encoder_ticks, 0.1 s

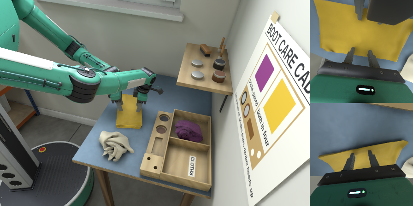R joints 65 -5 -95 39 -97 76 50, 635 55 27, -19 0 -98, -7 -100 1, 42. L joints 30 19 -57 94 27 -89 51, 537 67 28, 18 -1 -98, -6 -100 0, 42. Torso joints 781. Base. Camera 576 -695 731, 15 73 -66, 99 -14 7
2784,1986,968,2496,947,2918,2617,42,2393,2262,1403,3116,2356,1031,2625,42,781,0,0,2048

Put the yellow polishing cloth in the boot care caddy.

2778,1970,970,2460,950,2916,2601,42,2391,2259,1400,3105,2349,1043,2623,42,781,0,0,2048
